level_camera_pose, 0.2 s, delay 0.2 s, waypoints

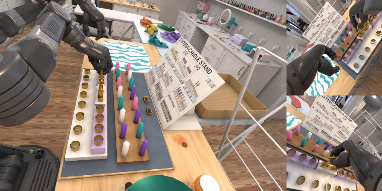R -94 341 540, 19 98 6, 98 -20 8, 5, tips 15 35 125, 25 54 126, 6 56 125, -10 42 56, -22 42 51. L -177 291 746, 0 100 0, -97 0 26, 29, tips 15 -25 124, 23 -69 126, 7 -69 126, -10 -40 66, -21 -39 59. Base. Camera 508, 13 62 77, 98 -20 0
R477585385519598506598480508005t500500500i500500500m500500500r500500500l500500500 L456573436500600500403500526029t500500500i500500500m500500500r500500500l500500500 B500500500

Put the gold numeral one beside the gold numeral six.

R477586385519598506598481509000t501504499i499498499m500498499r500499501
